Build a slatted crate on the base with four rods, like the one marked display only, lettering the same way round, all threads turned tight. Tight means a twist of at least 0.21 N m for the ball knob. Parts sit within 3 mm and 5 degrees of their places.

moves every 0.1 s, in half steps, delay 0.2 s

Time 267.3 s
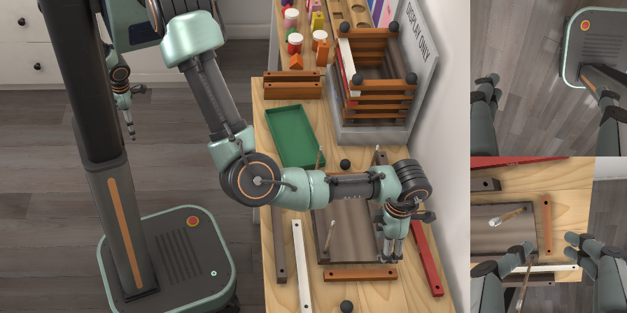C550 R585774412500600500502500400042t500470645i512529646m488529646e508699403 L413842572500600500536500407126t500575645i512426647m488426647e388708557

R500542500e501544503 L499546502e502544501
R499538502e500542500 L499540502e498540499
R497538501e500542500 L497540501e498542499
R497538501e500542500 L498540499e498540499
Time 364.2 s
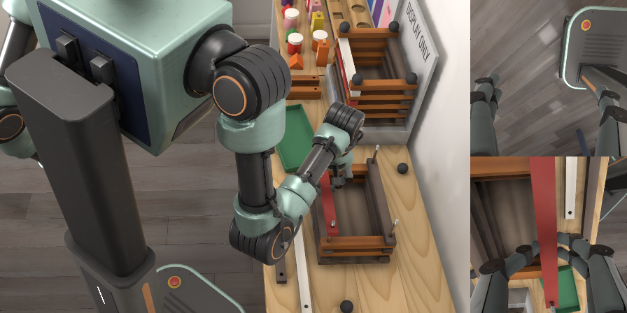C550 R558777454497600500400497499017t500482644i512516646m488516646e514725390 L392844480500600500577500436126t500575645i512426647m488426647e377711454

R500532500
R500522500
hold
hold
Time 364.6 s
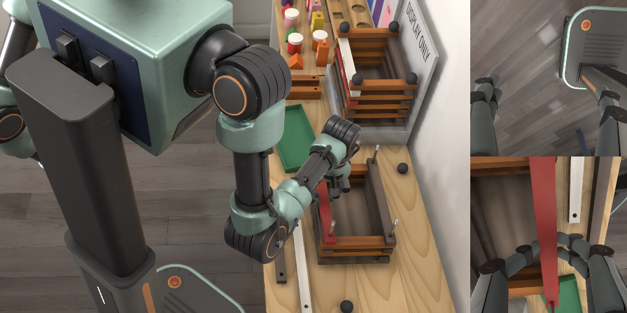C550 R558786454497600500400497499017t500482644i512516646m488516646e512725391 L392844480500600500577500436126t500575645i512426647m488426647e377711454

hold
R500500500t500514494i500487495m500487495
R500500500501500497500t500499500i500499500m500499500
Rt500499500i500501500m500501500
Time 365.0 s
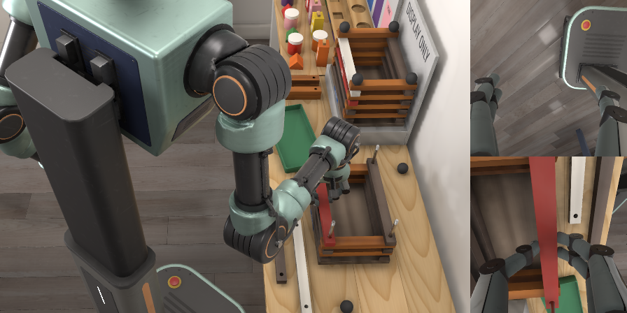C550 R558787454497600500400497499018t500482644i512516646m488516646e511725391 L392844480500600500577500436126t500575645i512426647m488426647e377711454

R502498499500500500500t500498500i500503500m500503500
Rt500498500i500504500m500504500
R500496500t500494500i500509500m500508500
R498482501500502500500i500507500
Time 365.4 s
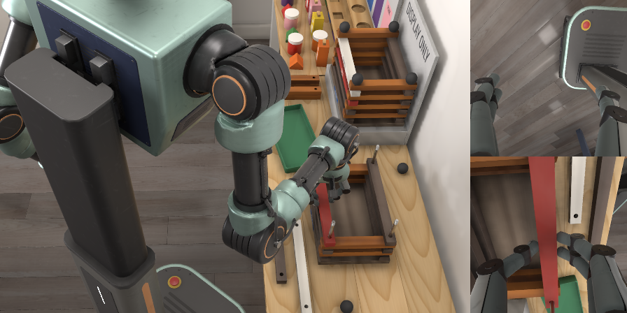C550 R558787454498600500400498499023t500478645i512519647m488519647e511725391 L392844480500600500577500436126t500575645i512426647m488426647e377711454

R491464501500506500500
R479450504500516500500
R464444507500526500500
R452448510499536498500
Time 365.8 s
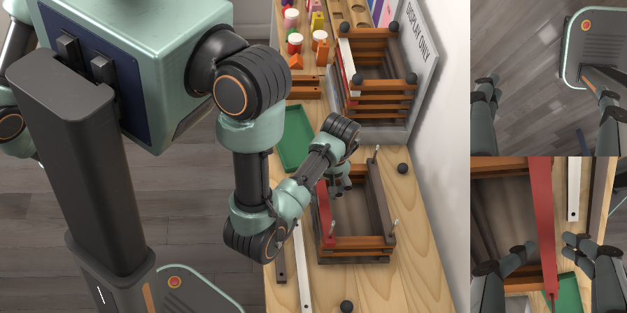C550 R557782454498600500400498502036t500473645i512526647m488526647e511725391 L392844480500600500577500436126t500575645i512426647m488426647e377711454

R443456511498542497500
R450468511499536498500
R464476507499526498500
R483488504500514500500
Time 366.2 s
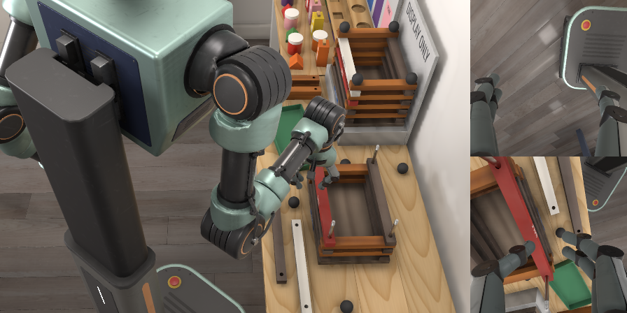C550 R547772456500600500404500527036t500473645i512526647m488526647e500726394 L392844480500600500577500436126t500575645i512426647m488426647e377711454

hold
hold
hold
hold
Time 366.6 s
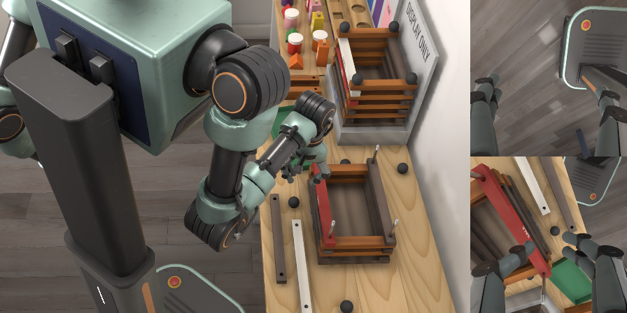C550 R543770457500600500407500536036t500473645i512526647m488526647e493725398 L392844480500600500577500436126t500575645i512426647m488426647e377711454

R500498500
B501502499
B503506497
B506511495
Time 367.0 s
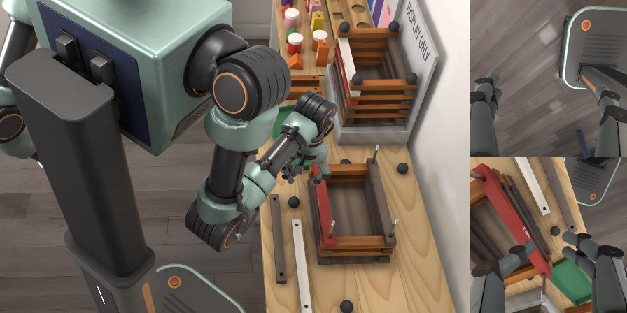C550 R544770457500600500406500535036t500473645i512526647m488526647e493725398 L392844480500600500577500436126t500575645i512426647m488426647e377711454

B510517492
B513524488
B517530485
B520536482
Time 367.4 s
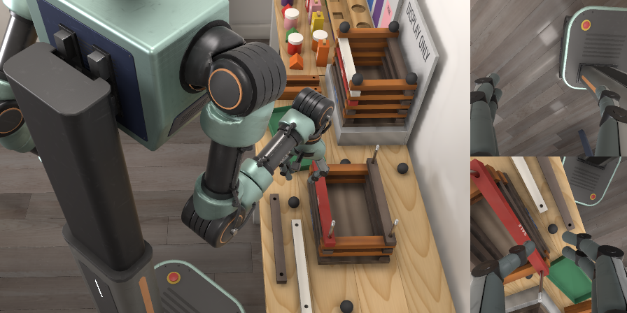C550 R542770461500600501407499537036t500473645i512526647m488526647e490725403 L390843488500600500576500435126t500575645i512426647m488426647e375711463

B523540480
B525544477
B528548475
B531553473
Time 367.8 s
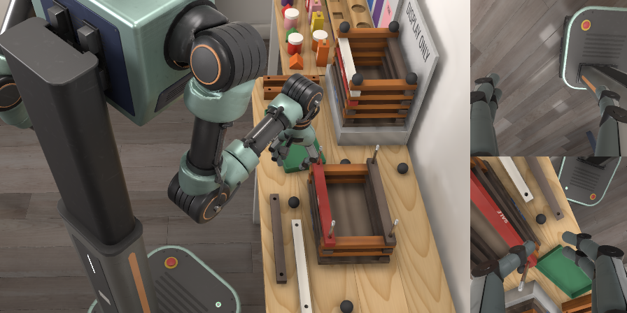C550 R537770472500600500409500542036t500473645i512526647m488526647e484725414 L387844506500600500572500431126t500575645i512426647m488426647e372711478

B533556472
B535561469
B536562468
B537565467
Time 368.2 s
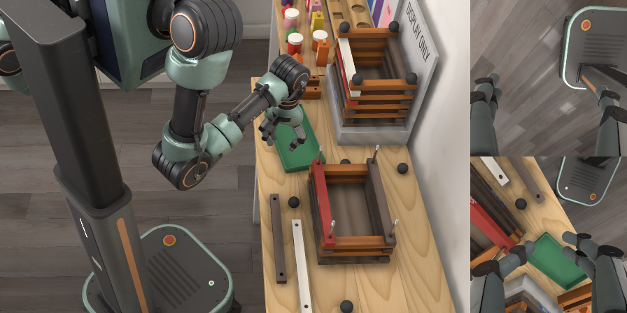C550 R532770489500600501413499549036t500473645i512526647m488526647e474725435 L385844534500600500567500426126t500575645i512426647m488426647e367711508

B538565467
B539566466
B539565466
B539566466
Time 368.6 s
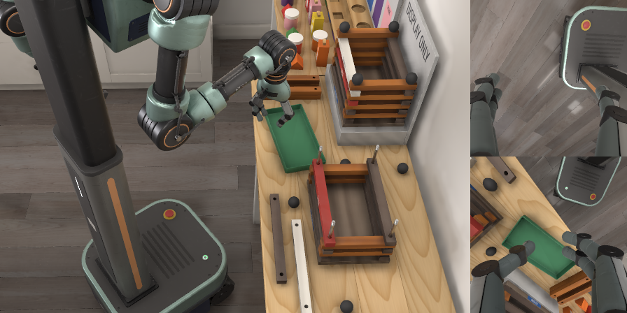C550 R526770510500600500418500557036t500473645i512526647m488526647e464725461 L384844569500600500559500420126t500575645i512426647m488426647e364711544

B538565467
B537564467
B535561469
B534559470
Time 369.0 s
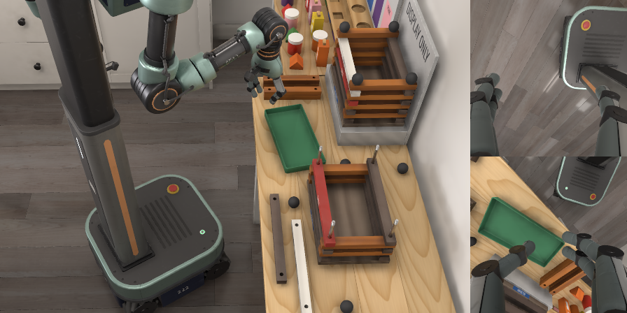C550 R523770532500600500424500565036t500473645i512526647m488526647e456725490 L388844605500600500551500414126t500575645i512426647m488426647e365711582

B532556472
B530552473
B528549475
B526545477
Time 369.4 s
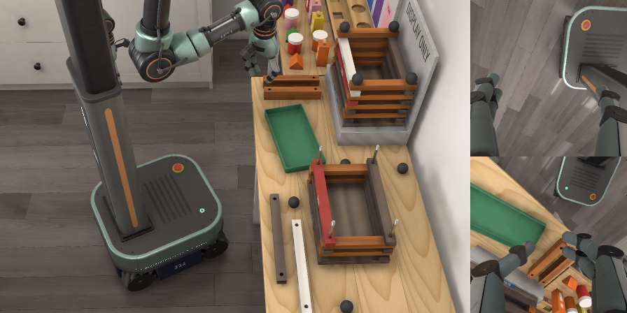C550 R522770552500600500430500571036t500473645i512526647m488526647e452725516 L393844636500600500544500410126t500575645i512426647m488426647e369711615

B523541480
B520535482
B517529485
R500500496500500500500 B513523488
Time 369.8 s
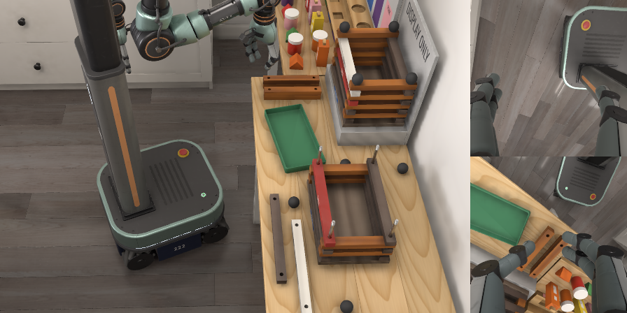C550 R522770567500600500434500575036t500473645i512526647m488526647e450725536 L399844659500600500538500407126t500575645i512426647m488426647e374711641

B510518491
B506511494
B503505497
hold
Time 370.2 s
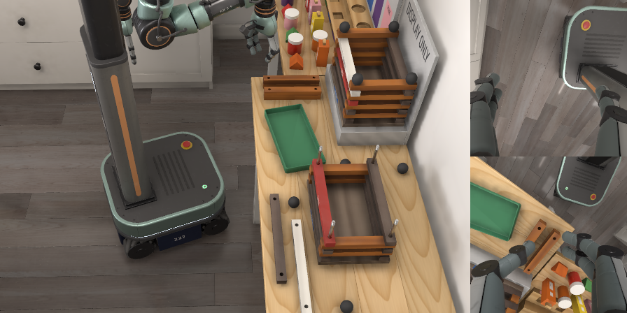C550 R523770574500600500437500577036t500473645i512526647m488526647e449725547 L403844670500600500535500406126t500575645i512426647m488426647e377711654

hold
hold
hold
hold
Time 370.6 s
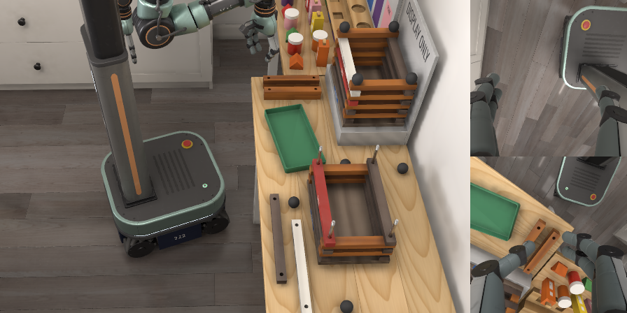C550 R523770574500600500437500578036t500473645i512526647m488526647e449725549 L403844671500600500535500406126t500575645i512426647m488426647e378711656

R512512499500512500500
R527528496500526500500
R547548490500544500500
R562562489500558500500
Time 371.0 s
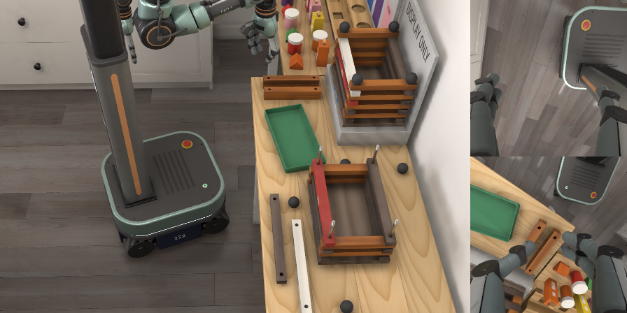C550 R524771574500600500441500581036t500473645i512526647m488526647e450725548 L403844671500600500535500406126t500575645i512426647m488426647e378711656

R569570488500564500500
R565568490500562500500
R548550493500548500500
R530532495501530498500
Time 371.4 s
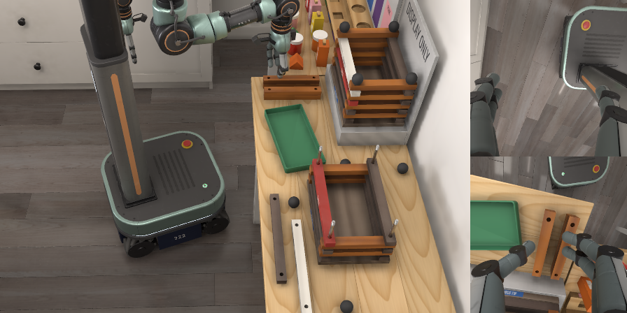C550 R537785572499600500478500598036t500473645i512526647m488526647e461727544 L403844671500600500535500406126t500575645i512426647m488426647e378711656

R517518497501518498500
R508508497501510498500
hold
hold
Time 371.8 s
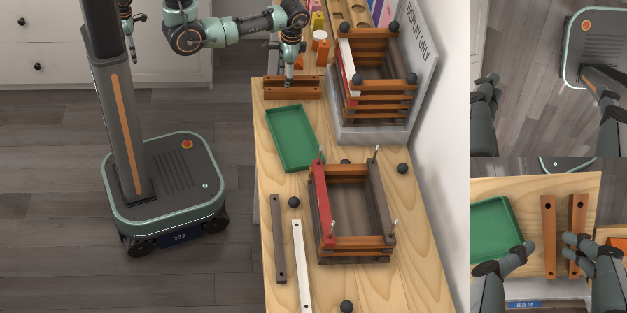C550 R543791571499600500499500600036t500473645i512526647m488526647e469727543 L403844671500600500535500406126t500575645i512426647m488426647e378711656

R500500500
hold
R502502501
R512512499
R523524498
R526538497
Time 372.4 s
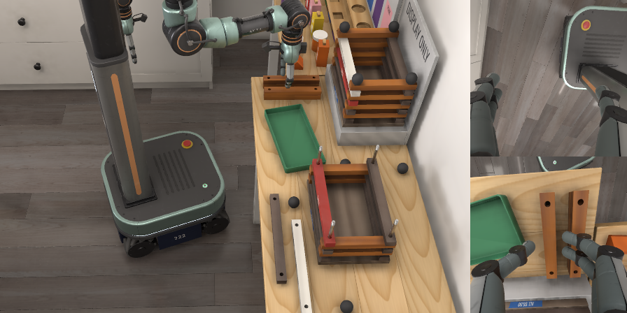C550 R543792571500600500499500600036t500473645i512526647m488526647e469727543 L403844671500600500535500406126t500575645i512426647m488426647e378711656

R523546498
R512546499
R504536500498500499500
R498520499
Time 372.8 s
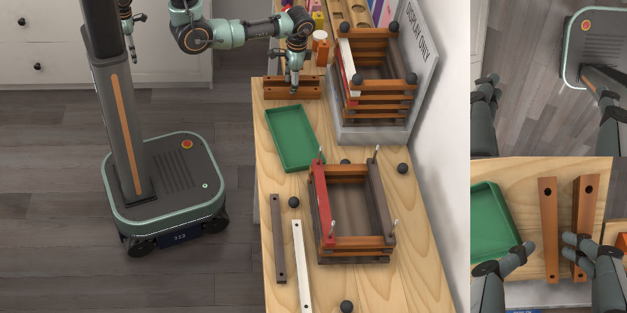C550 R549800571500600500499500600036t500473645i512526647m488526647e475726545 L403844671500600500535500406126t500575645i512426647m488426647e378711656

hold
hold
hold
hold
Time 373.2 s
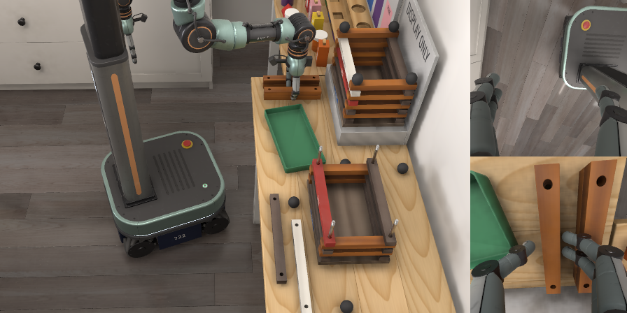C550 R549804571500600500499500600036t500473645i512526647m488526647e476726546 L403844671500600500535500406126t500575645i512426647m488426647e378711656

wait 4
Rt500504501i500495500m500495500
hold
Rt500504500i500495500m500495500
Rt500505500i500495500m500495500
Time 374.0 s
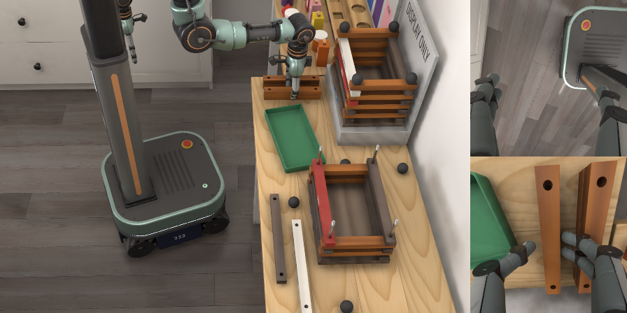C550 R549804571500600500499500600032t500475645i512524647m488524647e476726546 L403844671500600500535500406126t500575645i512426647m488426647e378711656

Rt500506500i500495500m500495500
Rt500505500i500495500m500495500
Rt500501500i500494500m500498500
Rt500511496i500491497m500492497
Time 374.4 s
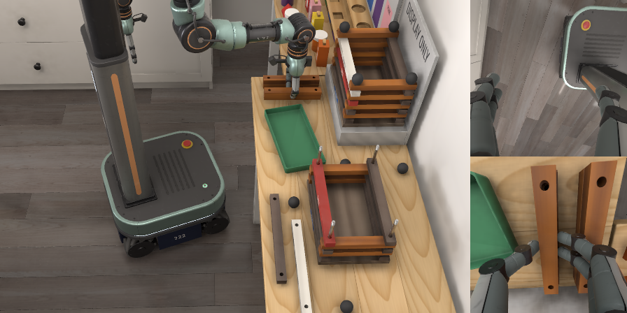C550 R549804571500600500499500600022t500480646i512519647m488519647e476726546 L403844671500600500535500406126t500575645i512426647m488426647e378711656

Rt500523490i500484493m500483493
Rt500531483i500478489m500477490
R500486496
R498464490i500476489m500477490
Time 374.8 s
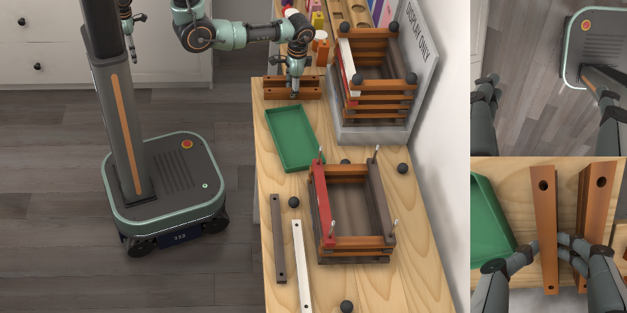C550 R549804571500600500499500600018t500482645i512517647m488517646e476726546 L403844671500600500535500406126t500575645i512426647m488426647e378711656

R497446474t500528485m500476490
R496438451
R494430428
R491420411
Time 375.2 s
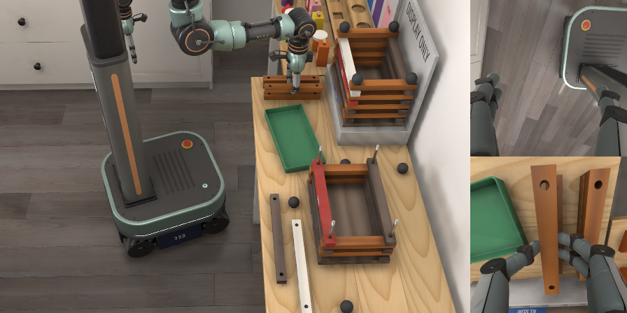C550 R548796567500600500499500600018t500483645i512517647m488517646e474726542 L403844671500600500535500406126t500575645i512426647m488426647e378711656

R491412402
R491414402
R497420404499498502500
R502432411
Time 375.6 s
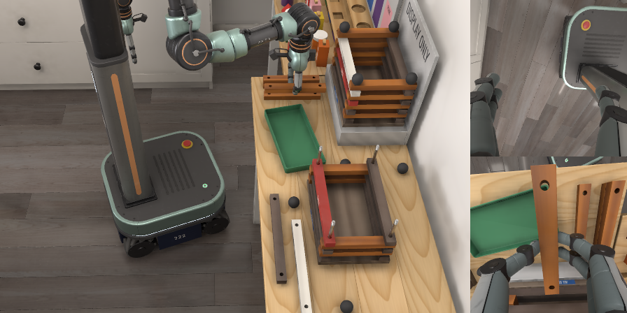C550 R547780549501600500499500600017t500483645i512517647m488517646e474721521 L403844671500600500535500406126t500575645i512426647m488426647e378711656

R508438412
R518448411
R530454401502500501500
R546464391
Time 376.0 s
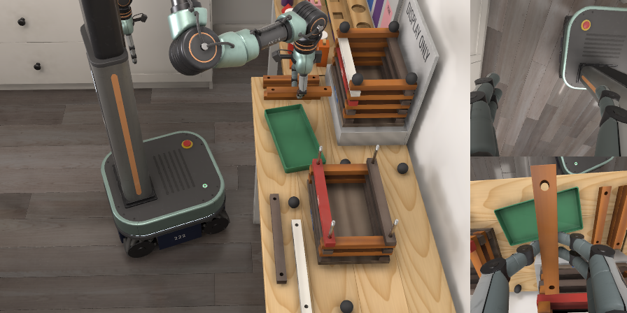C550 R548765528500600499498501600017t500483645i512517647m488517646e482693487 L403844671500600500535500406126t500575645i512426647m488426647e378711656

R561474388
R569486389
R570494397
R559498413
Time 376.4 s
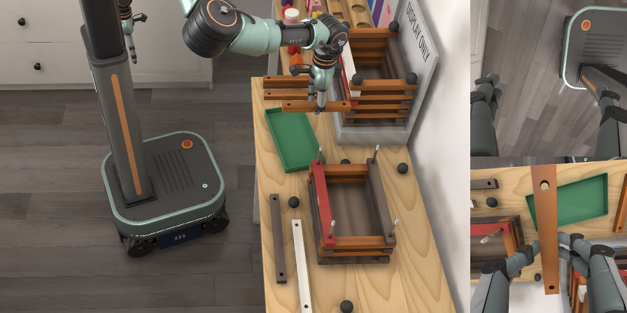C550 R558760508499600500498500600017t500483645i512517647m488517646e490673478 L403844671500600500535500406126t500575645i512426647m488426647e378711656

R543498437498498499500
R526498462
R514498480
R505498494
